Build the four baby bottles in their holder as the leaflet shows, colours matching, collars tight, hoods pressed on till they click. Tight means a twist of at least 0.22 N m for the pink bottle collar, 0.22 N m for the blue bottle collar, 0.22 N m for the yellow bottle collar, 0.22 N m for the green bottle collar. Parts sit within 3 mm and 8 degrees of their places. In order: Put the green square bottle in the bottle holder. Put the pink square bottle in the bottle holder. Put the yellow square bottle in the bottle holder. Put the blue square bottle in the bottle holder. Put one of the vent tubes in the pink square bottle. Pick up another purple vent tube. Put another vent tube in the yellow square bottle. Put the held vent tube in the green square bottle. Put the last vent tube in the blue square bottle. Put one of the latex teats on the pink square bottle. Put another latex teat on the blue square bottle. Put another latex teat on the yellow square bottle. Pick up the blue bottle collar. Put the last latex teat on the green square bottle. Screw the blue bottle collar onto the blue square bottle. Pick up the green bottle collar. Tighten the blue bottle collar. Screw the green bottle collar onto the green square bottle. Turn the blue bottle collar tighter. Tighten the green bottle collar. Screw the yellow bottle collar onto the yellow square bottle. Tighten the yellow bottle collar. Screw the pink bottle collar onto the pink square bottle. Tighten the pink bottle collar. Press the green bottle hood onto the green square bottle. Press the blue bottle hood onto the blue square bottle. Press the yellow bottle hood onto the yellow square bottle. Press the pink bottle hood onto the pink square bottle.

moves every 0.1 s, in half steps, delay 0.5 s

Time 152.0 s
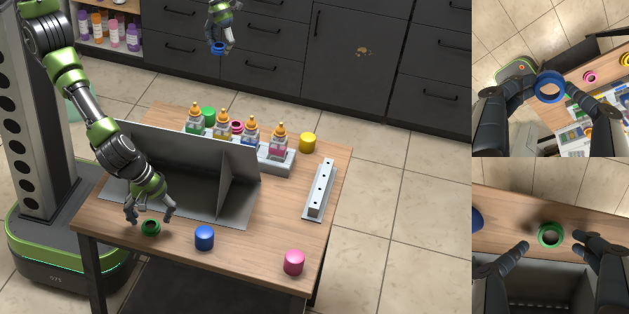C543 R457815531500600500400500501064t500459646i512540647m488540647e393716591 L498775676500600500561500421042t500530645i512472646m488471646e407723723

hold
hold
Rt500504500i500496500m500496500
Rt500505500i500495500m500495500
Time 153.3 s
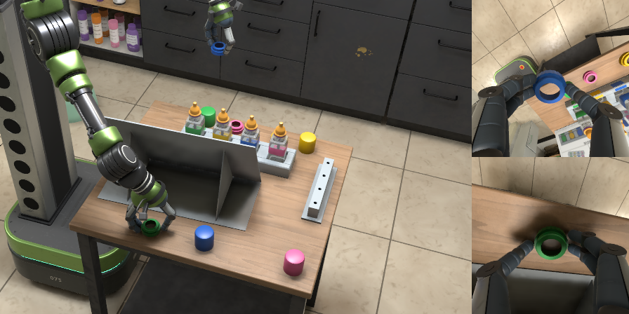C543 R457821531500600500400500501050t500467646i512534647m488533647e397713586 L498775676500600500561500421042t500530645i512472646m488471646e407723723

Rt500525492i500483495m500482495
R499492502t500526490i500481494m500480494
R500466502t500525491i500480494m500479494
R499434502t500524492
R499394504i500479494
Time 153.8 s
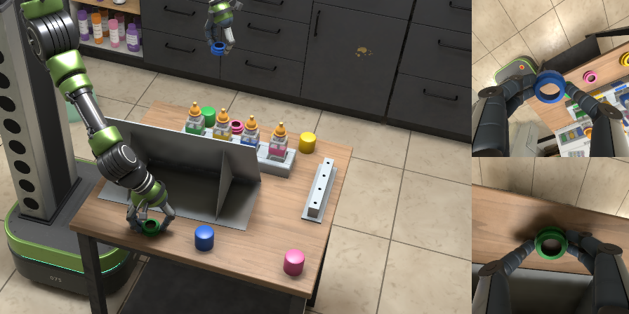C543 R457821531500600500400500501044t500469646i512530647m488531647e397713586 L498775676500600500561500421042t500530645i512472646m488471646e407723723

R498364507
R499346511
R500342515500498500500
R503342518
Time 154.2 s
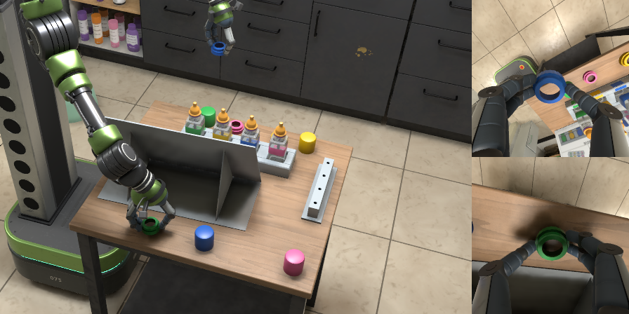C543 R457819531500600500400500501042t500472644i512530647m488531647e396714587 L498775676500600500561500421042t500530645i512472646m488471646e407723723

R504342522500496500500
R505344530500494502500
R507346537500492502500
R511350553500488502500
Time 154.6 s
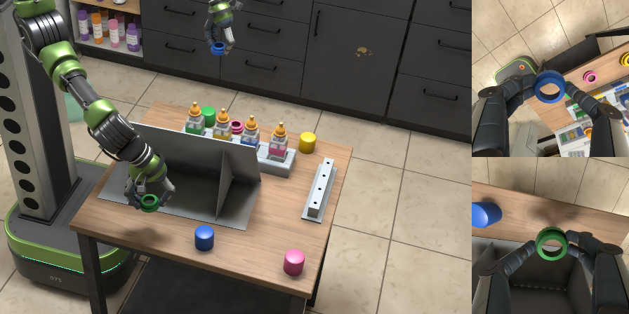C543 R457796532500600500400500501042t500472645i512530647m488531647e388719597 L498775676500600500561500421042t500530645i512472646m488471646e407723723

R518360570502484500500
R525388597502478500500
R531418620502472501500
R536454641502466501500
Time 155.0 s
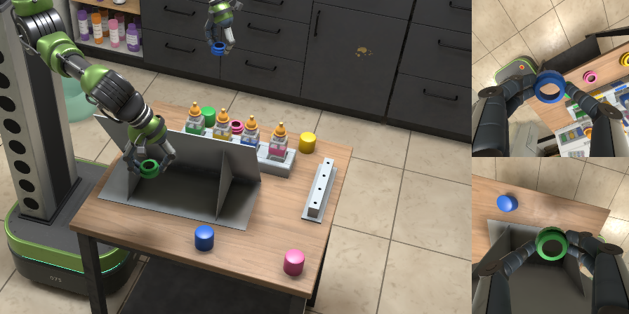C543 R458769536500600499400500499041t500472645i512530647m488531647e385721602 L498775676500600500561500421042t500530645i512472646m488471646e407723723

R539480651502462501500
R539500653502458500500
R540516647502458500500
R533556622502466500500
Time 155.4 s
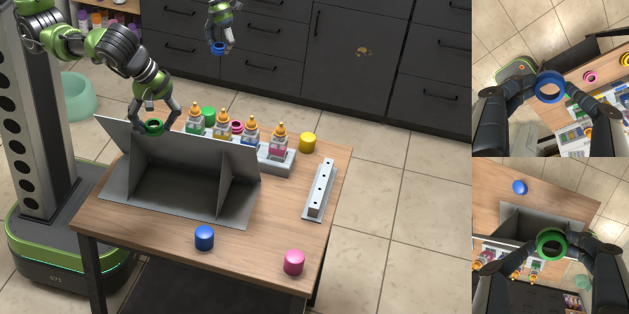C543 R462747548501600499401500489041t500472645i512529647m488531647e386721603 L498775676500600500561500421042t500530645i512472646m488471646e407723723

R524598593502474500500
R513630559502484500500i500483495m500477493
R506638533502490500500
R502622516 Li500518495
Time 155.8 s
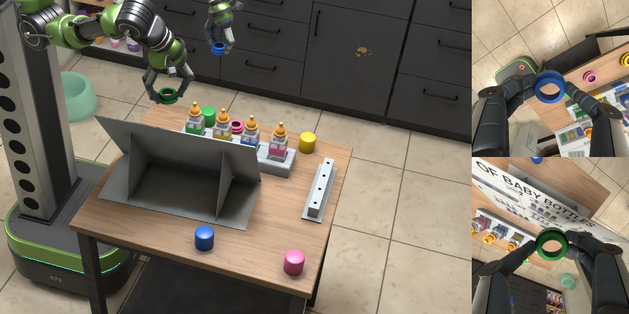C543 R469743573500600499406500467041t500472645i512529647m488531647e385722610 L498775676500600500561500421042t500530645i512472646m488471646e407723723

R500596508
R499558502
hold
hold
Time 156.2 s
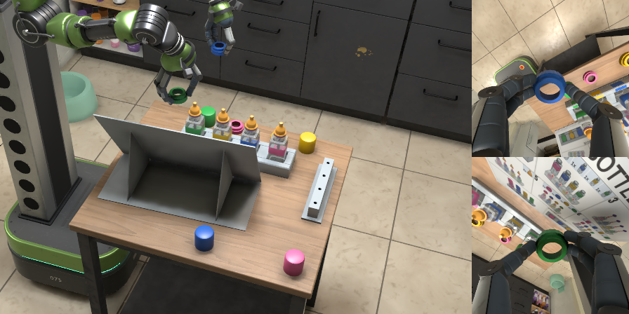C543 R473759588499600499412499453040t500472645i512528646m488531647e381723615 L498775676500600500561500421042t500530645i512472646m488471646e407723723

hold
hold
B500502498
B499508491
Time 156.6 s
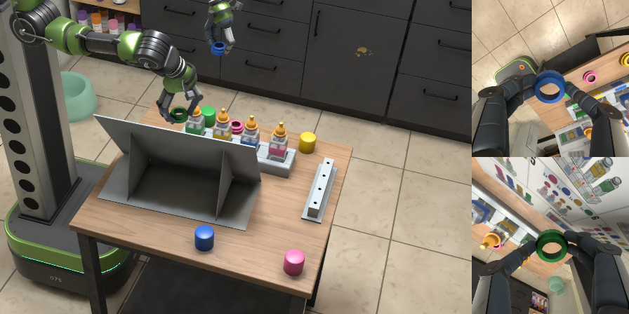C543 R473775590499600500412500452040t500472645i512528646m488531647e379723616 L498775676500600500561500421042t500530645i512472646m488471646e407723723

B498516481
R500498506 B498525471
B498534462
B498542453
B497548445
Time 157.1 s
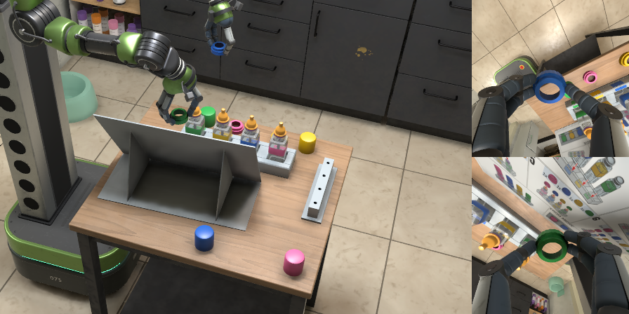C543 R473775590500600500412500452040t500472645i512528646m488531647e379723616 L498775676500600500561500421042t500530645i512472646m488471646e408723723

B497553438
B498558432
B498563427
B498566423
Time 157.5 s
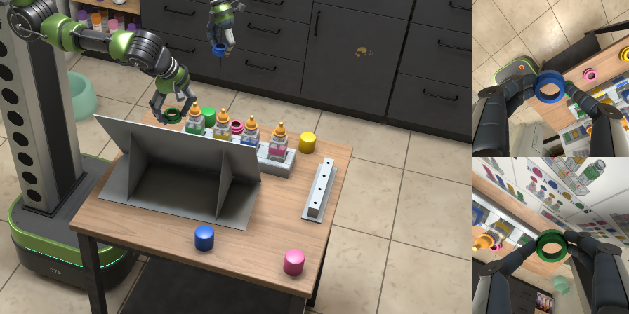C543 R468775591500600500409500459040t500472645i512528646m488531647e376723625 L500775674501600500554500416042t500530645i512472646m488471646e413723729

B498568421
B498568421
B498568422
B498566424
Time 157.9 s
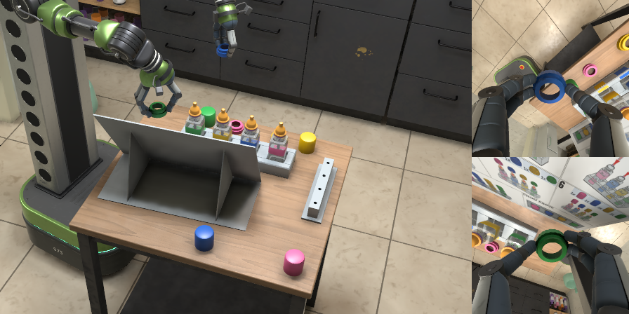C543 R456775596500600500403500477040t500472645i512528646m488531647e372723646 L503775673500600500538500407042t500530645i512472646m488471646e428723742

B498563427
B497559431
B497554437
B497548444
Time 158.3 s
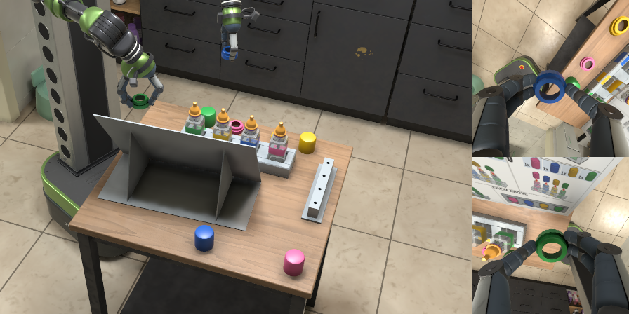C543 R444775606500600500400500500040t500472645i512528646m488531647e373723674 L507775669500600500515500401042t500530645i512472646m488471646e450723754

B498542451
B498535460
B498526469
B498517479
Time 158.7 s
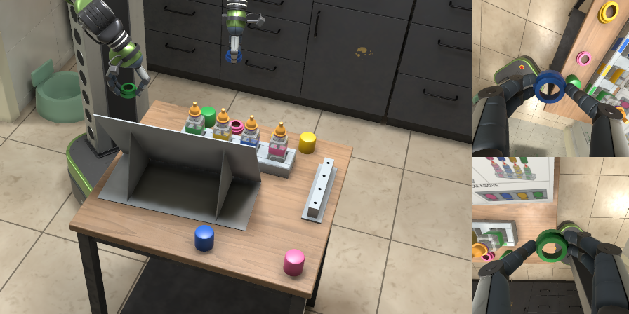C543 R434775617500600500402500522040t500472645i512528646m488531647e380723699 L510775665500600500493500400042t500530645i512472646m488471646e472723760

B499509489
B501506494
B505511489
B510522477
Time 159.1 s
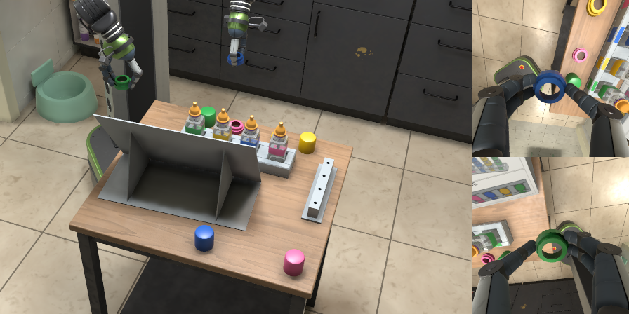C543 R429775626500600500407500536040t500472645i512528646m488531647e388723715 L511775662500600500478500402042t500530645i512472646m488471646e488723762

B516533465
B521543456
B524550448
B526555442
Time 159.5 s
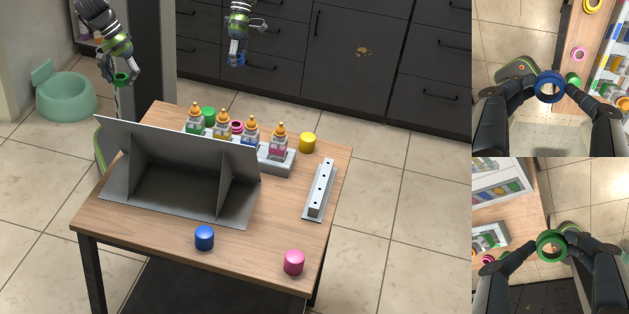C543 R428775628500600500408500540040t500472645i512528646m488531647e390723719 L511775661500600500474500403042t500530645i512472646m488471646e493723762

B528558438
B529558437
B529556439
B526552444
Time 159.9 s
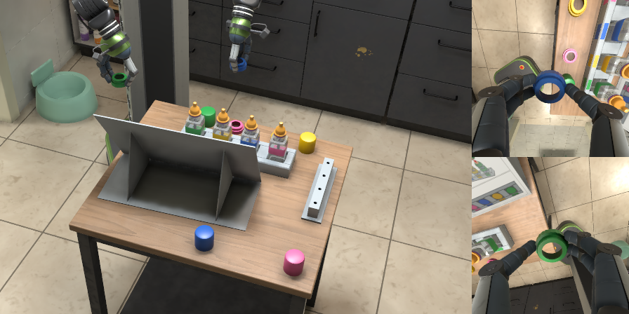C543 R428775628500600500413500549040t500472645i512528646m488531647e401723722 L514775653501600500465500406042t500530645i512472646m488471646e506723754

B523546450
B518539459
B514530469
B508519480
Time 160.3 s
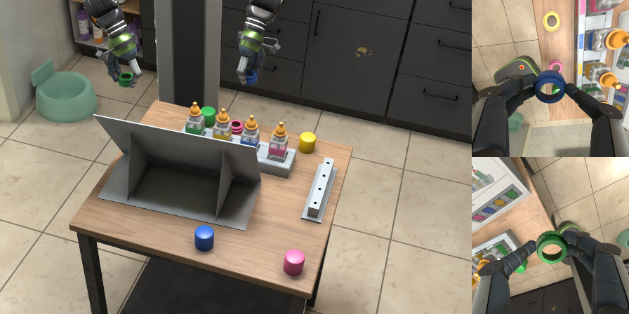C543 R431775628500600500423500564040t500472645i512526646m488531647e420723725 L521775637500600500449500414042t500530645i512472646m488471646e530723738

B503508491
hold
hold
hold
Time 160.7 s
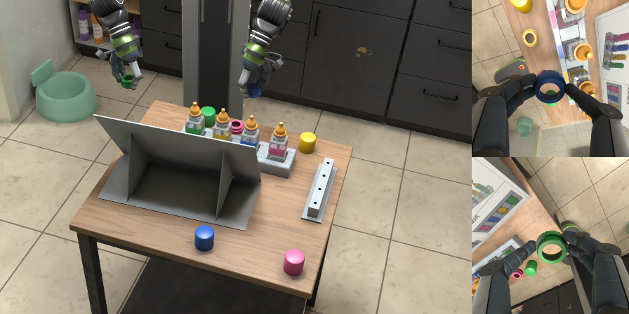C543 R434775627500600500434500575039t500472645i512526646m488531647e437723725 L523776622500600500436500423042t500530645i512472646m488471646e548723721

hold
hold
hold
hold
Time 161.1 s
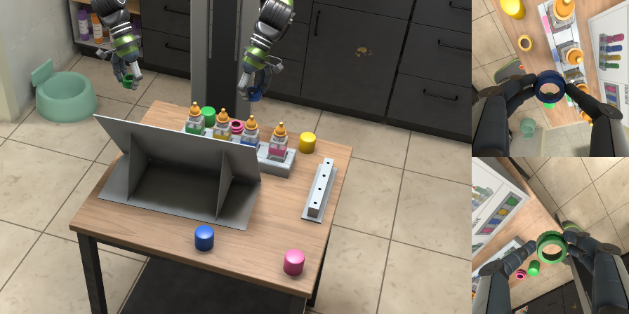C543 R433775627500600500436500577039t500472645i512526646m488531647e441723725 L523775619500600500434500425042t500530645i512472646m488471646e552723717

hold
hold
L499494482500494500500
L499492458502486498500
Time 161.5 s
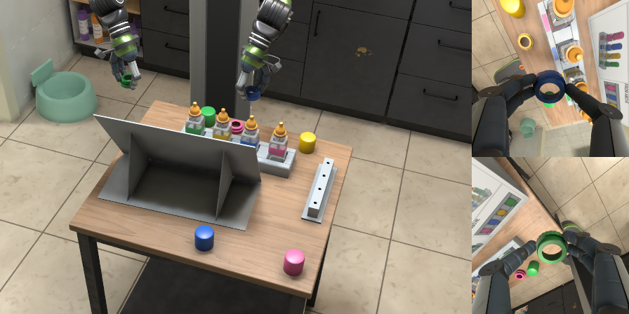C543 R433775627500600500436500577039t500472645i512526646m488531647e441723725 L522775619500600500434500425042t500530645i512472646m488471646e551723717

Rt500522493i500486496m500476492 L500496430502478498500
L497504420502474498500
L498516434502478498500
L497522456500484498500
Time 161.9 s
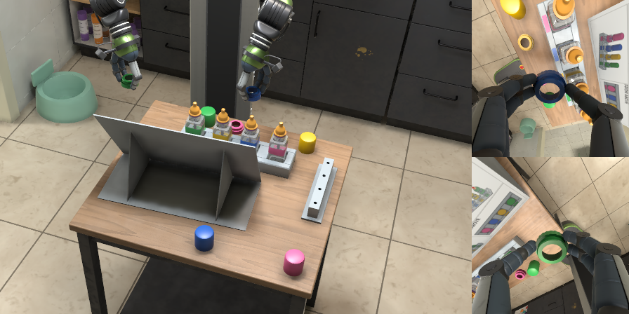C543 R433775627500600500436500577039t500472645i512526646m488531647e441723725 L523775619500600500434500425042t500530645i512472646m488471646e551723717

L499518482
L500508496
hold
hold
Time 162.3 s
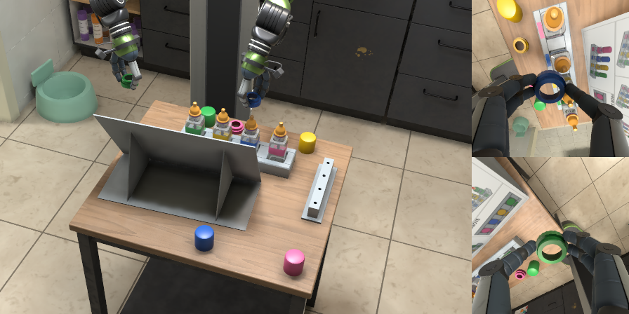C543 R433775627500600500436500577040t500472645i512526646m488531646e441723725 L522775609501600501442501419042t500530645i512472646m488471646e549722708

hold
L500500500
L502504500500500502500
L502508500
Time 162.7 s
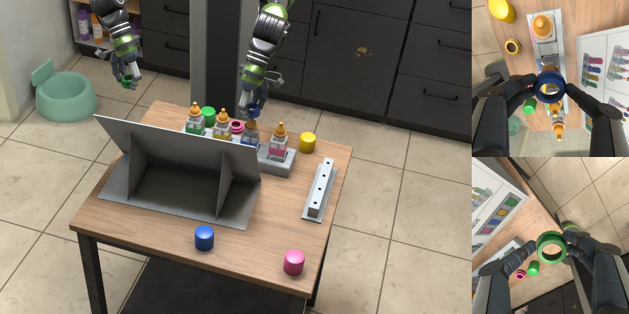C543 R433775627500600500436500577040t500472645i512526646m488531646e441723725 L522778603502600502448502415042t500530645i512472646m488471646e548721702

L504510502
L504512502500500502500
L504512502498500504500
L504514502
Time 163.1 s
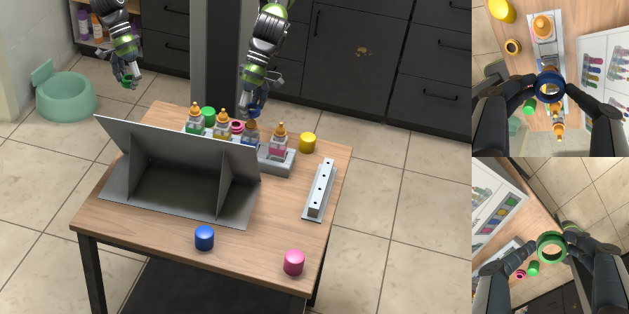C543 R433775627500600500436500577040t500472645i512526646m488531646e441723725 L522778603502600501448502415042t500530645i512472646m488471646e548721702

L502512502
L502512502
L500512502
L500514502
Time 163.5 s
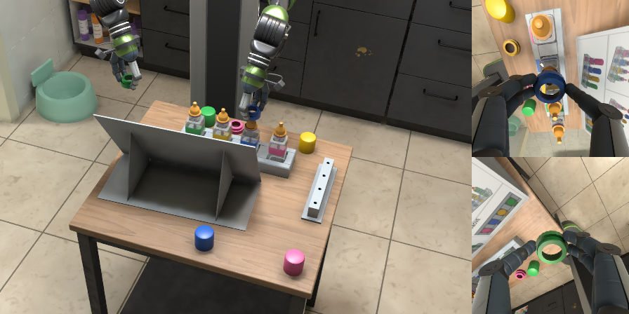C543 R433775627500600500436500577040t500472645i512526646m488531646e441723725 L523780603501600501448502415042t500530645i512472646m488471646e548721702

L500514502
L500512502
L500512502
L500512502
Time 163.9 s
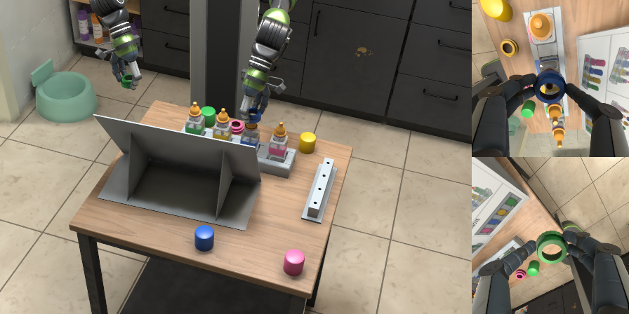C543 R433775627500600500436500577040t500472645i512526646m488531646e441723725 L523783603499600501448500415042t500530645i512472646m488471646e549721702

L500514502
L500512502
L502514502
L502512502
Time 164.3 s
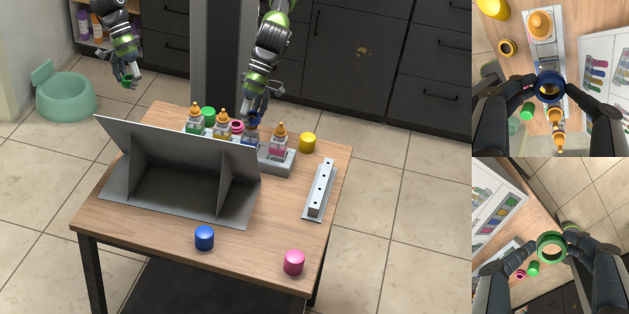C543 R433775627500600500436500577040t500472645i512526646m488531646e441723725 L523785603499600501448500415042t500530645i512472646m488471646e549721702

L502512502
L500512502
L500514502
L500514502
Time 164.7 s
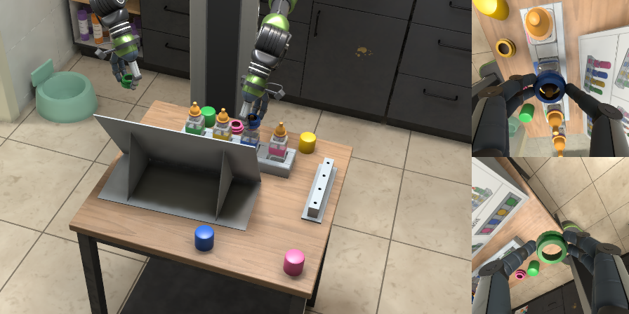C543 R433775627500600500436500577040t500472645i512526646m488531646e441723725 L523788603499600501448500415042t500530645i512472646m488471646e549721702

L500512502
L500512502
hold
hold
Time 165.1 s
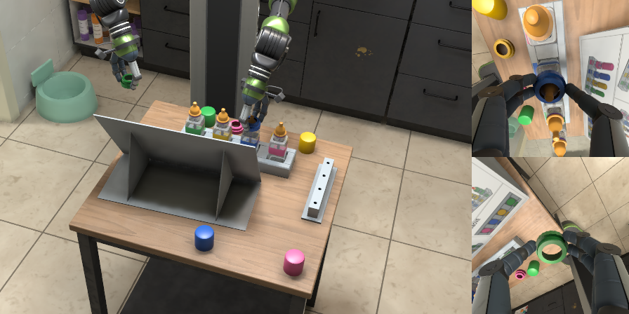C543 R433775627500600500436500577040t500472645i512526646m488531646e441723725 L523790603499600501448500415042t500530645i512472646m488471646e549721702

hold
hold
L500504502500522500500
L500504504500548500500
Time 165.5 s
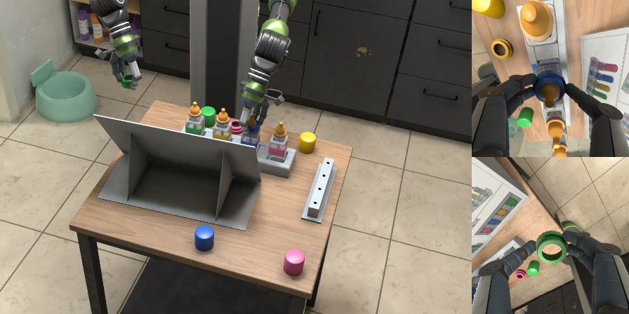C543 R433775627500600500436500577040t500472645i512526646m488531646e441723725 L523793603499600501448500415041t500530645i512472646m488471646e548721701

L502506504502586500500
L502506504502616500500
L502506504500636500500
L500506502500644502500
